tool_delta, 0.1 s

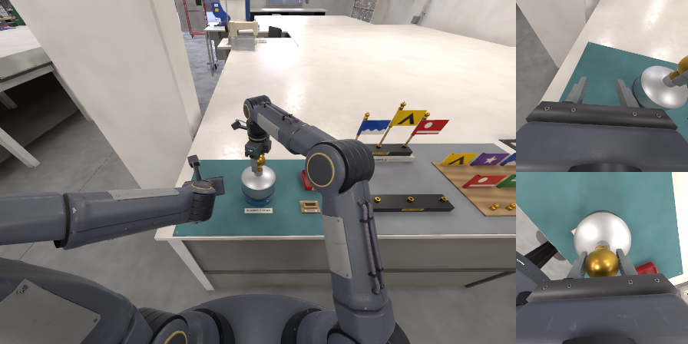R 0 476 517, 0 100 0, 41 0 91, 53. L -172 464 420, -18 57 80, 98 0 21, 56. Base. Head 0 45. Camera 665, 0 71 71, 100 0 0

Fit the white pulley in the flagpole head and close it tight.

R500500500500500503522 L500500500 B500500500 E501500
